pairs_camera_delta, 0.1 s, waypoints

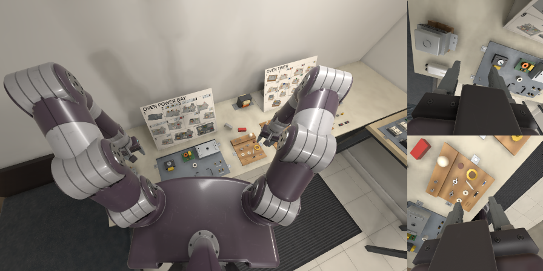R 336 36 836, 0 48 88, 91 36 -20, 54. L -333 96 744, 0 48 88, 88 -42 23, 59. Base. Camera 905, 0 -49 -87

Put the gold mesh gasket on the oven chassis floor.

R: position x=+8 y=+4 z=+54 rotation rx=+0.1 ry=+0.2 rz=+0.3 | L: position x=+0 y=-1 z=+1 rotation rx=+0.1 ry=+0.1 rz=+0.0 | base forward=+0 left=+0 turn_left=-0.1
